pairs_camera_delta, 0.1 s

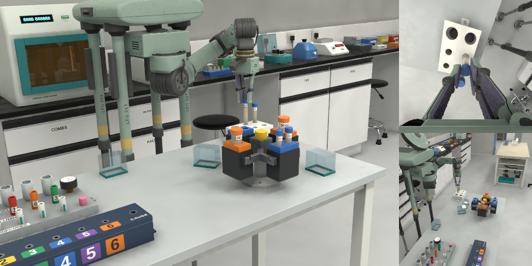R 166 -125 1603, 4 95 29, -76 -16 63, 18. Base. Camera 1302, -4 -96 -29

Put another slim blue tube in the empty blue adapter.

position x=-2 y=-48 z=-17 rotation rx=+0.1 ry=+0.0 rz=+0.1 grip=-9 | base forward=+0 left=+0 turn_left=+0.0
